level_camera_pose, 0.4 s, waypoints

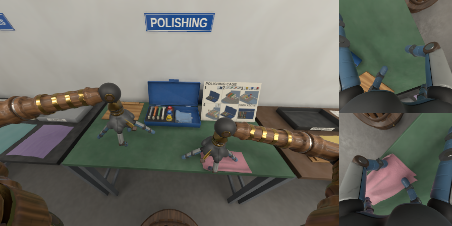R 226 632 309, 0 100 0, 4 0 100, 63, tips 0 -43 177, 146 0 158, 0 40 177, -146 0 158. L -238 522 393, 0 100 0, 10 0 -99, 78, tips 0 49 179, 146 0 157, 0 -49 178, -146 0 158. Base. Camera 1499, 0 66 75, 100 0 0
R556658327500600500504500600063t500500500i500500500m500500500r500500500 L440631348500600500510500401078t500500500i500500500m500500500r500500500 B500500500

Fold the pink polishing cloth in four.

R557658327500600500504500600096t500488504m499520504 L441631348500600500510500401078i499500501
